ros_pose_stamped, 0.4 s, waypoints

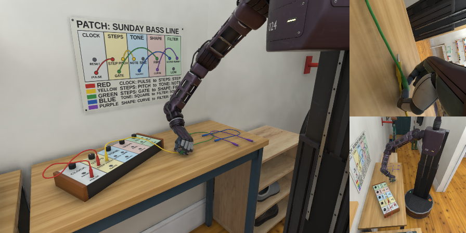R 287 -319 0, 29 31 -91, -73 69 0, 5, tips 14 23 90, 16 45 92, 5 37 62, -8 34 55, -18 33 50. Base. Camera 365 401 378, -7 -96 -28, -100 8 -2
pose: {position: {x: 0.2869, y: -0.3189, z: 0.0005}, orientation: {x: -0.387, y: 0.896, z: 0.086, w: 0.199}}
gripper: {position: 0.0052}
thumb: {thumb_x: 0.0142, thumb_y: 0.0233, thumb_z: 0.0896}
index: {index_x: 0.0156, index_y: 0.0455, index_z: 0.0916}
middle: {middle_x: 0.0055, middle_y: 0.0366, middle_z: 0.0621}
ring: {ring_x: -0.0082, ring_y: 0.0338, ring_z: 0.0554}
little: {little_x: -0.0179, little_y: 0.0330, little_z: 0.0500}
base: {forward: 0.0000, left: 0.0000, turn_left: 0.000}

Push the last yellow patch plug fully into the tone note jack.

pose: {position: {x: 0.2874, y: -0.3183, z: -0.0011}, orientation: {x: -0.387, y: 0.896, z: 0.087, w: 0.199}}
gripper: {position: 0.0002}
thumb: {thumb_x: 0.0148, thumb_y: 0.0276, thumb_z: 0.0887}
index: {index_x: 0.0166, index_y: 0.0398, index_z: 0.0892}
middle: {middle_x: 0.0054, middle_y: 0.0367, middle_z: 0.0611}
ring: {ring_x: -0.0082, ring_y: 0.0338, ring_z: 0.0544}
little: {little_x: -0.0178, little_y: 0.0330, little_z: 0.0491}
base: {forward: 0.0001, left: 0.0001, turn_left: 0.000}
